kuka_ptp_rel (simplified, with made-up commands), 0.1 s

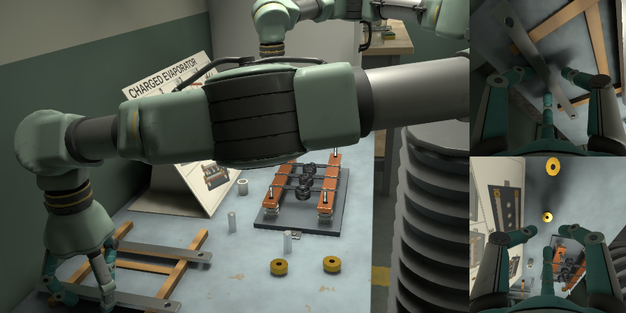R joints 98 44 -97 103 -118 106 43, 499 -232 965, 0 0 -100, -95 32 0, 40, tips 0 -28 147, 25 14 147, -24 14 147. L joints 90 30 -108 44 -104 93 -105, 649 343 877, 0 0 -100, 1 -100 0, 50, tips 0 33 147, 28 -16 146, -29 -17 147. Torso joints 353. Base. Camera 272 738 1289, 31 -87 -39, -95 -30 -8

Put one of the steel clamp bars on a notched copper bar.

L: GRIP(47.4)
L: SET_thumb({thumb_x 0.0, thumb_y -5.0, thumb_z 1.0})
L: SET_index({index_x -3.0, index_y 1.5, index_z 0.5})
L: SET_middle({middle_x 3.5, middle_y 1.6, middle_z 0.0})
